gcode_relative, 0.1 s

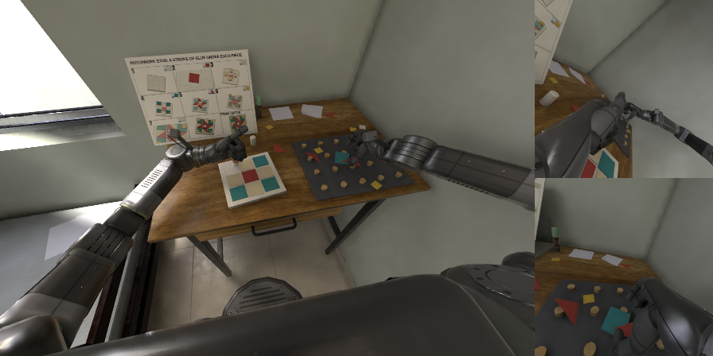R 469 -372 1031, 34 30 -89, 90 -38 21, 34, tips 15 13 110, 15 81 111, 7 44 74, -10 40 66, -21 39 60. L 447 -27 1098, -69 -72 3, -72 68 -14, 0, tips 54 -100 78, 23 -47 56, 6 -37 55, -12 -35 50, -28 -39 63. Base. Head -10 52. Camera 66 -15 1472, 60 -11 -79, -17 -98 0

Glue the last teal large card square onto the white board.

T1 G91 G1 X0.0 Y0.0 Z0.0 A0.0 B0.0 C0.0 S34.0
